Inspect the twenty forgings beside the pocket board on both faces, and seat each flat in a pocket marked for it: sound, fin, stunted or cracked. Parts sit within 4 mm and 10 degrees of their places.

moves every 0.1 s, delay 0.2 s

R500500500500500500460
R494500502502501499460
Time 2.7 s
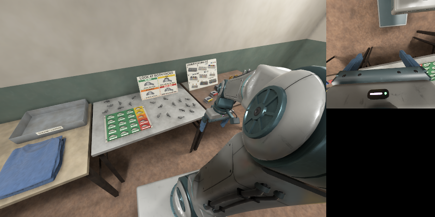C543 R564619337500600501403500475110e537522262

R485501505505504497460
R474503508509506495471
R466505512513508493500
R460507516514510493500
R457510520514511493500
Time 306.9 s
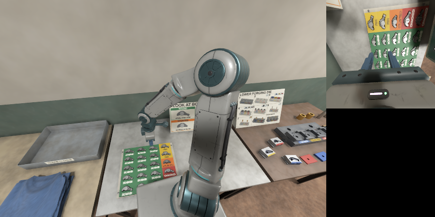C543 R482654339500600501515501401042e535532309

hold
hold
hold
hold
hold
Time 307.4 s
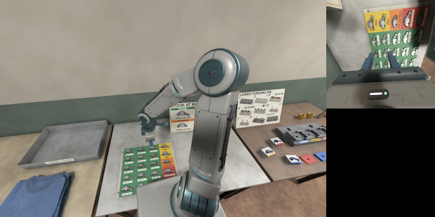C543 R482654339500600501515501401042e535532309

done
